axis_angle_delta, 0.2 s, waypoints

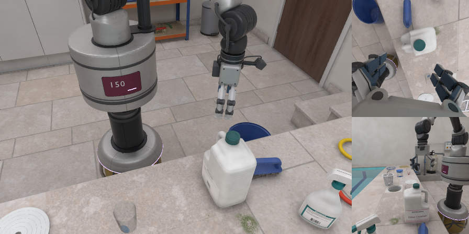R 469 273 388, 0 0 -100, 88 -48 0, 120. Camera 1025 -65 898, -71 23 -66, 31 95 0

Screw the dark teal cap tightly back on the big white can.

done
